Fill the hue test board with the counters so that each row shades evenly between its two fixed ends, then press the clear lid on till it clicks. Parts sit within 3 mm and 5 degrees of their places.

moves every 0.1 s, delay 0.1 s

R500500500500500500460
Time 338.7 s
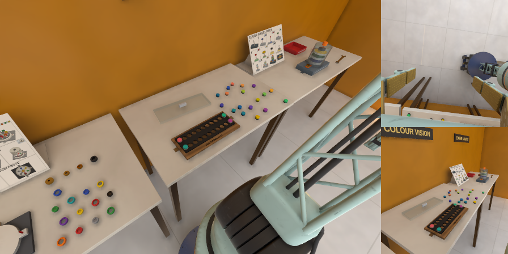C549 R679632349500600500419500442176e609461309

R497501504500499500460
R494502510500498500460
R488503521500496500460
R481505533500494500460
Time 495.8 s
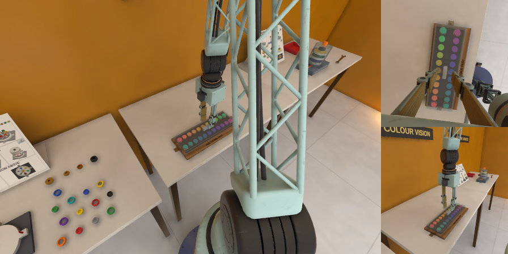C549 R523669405500600501558500419051e527472368

R500456500
R500469501
R500485501
hold
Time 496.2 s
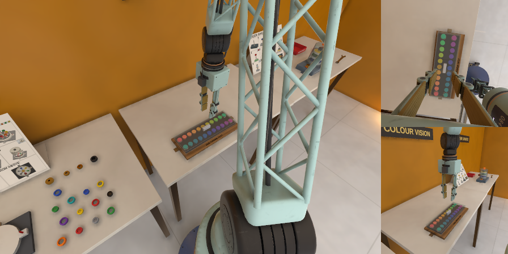C549 R523650405500600501558501419051e528461351

hold
R500501500
hold
hold
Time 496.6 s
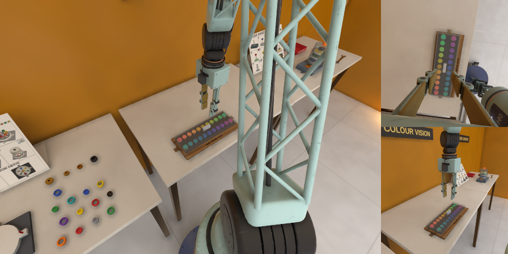C549 R523649405500600500558500419051e528460350

hold
hold
hold
hold
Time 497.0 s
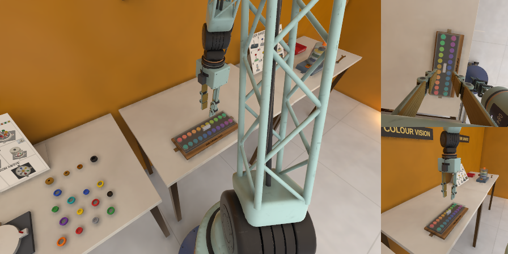C549 R523649405500600500558500419051e528461350

hold
hold
hold
hold
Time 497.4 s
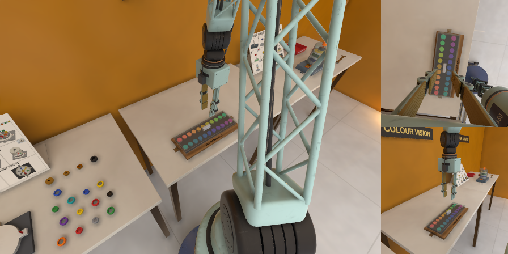C549 R523649405500600500558500419051e528461350

done
